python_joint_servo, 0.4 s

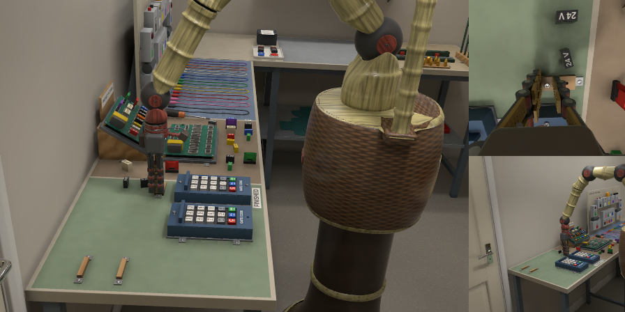R joints -14 43 32 77 0 27 8, 627 144 29, 0 0 -100, 11 -99 0, 19. Torso joints 383. Base. Camera 284 1449 797, 8 -89 -44, -99 -11 5
arm.servo_j([-0.236, 0.746, 0.562, 1.350, -0.006, 0.477, 0.132])
arm.gripper.move(0.019)
torso.move(0.383)
base.move(0.000, 0.000, 0.000)

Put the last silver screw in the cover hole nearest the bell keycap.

arm.servo_j([-0.235, 0.747, 0.564, 1.351, -0.005, 0.473, 0.131])
arm.gripper.move(0.010)
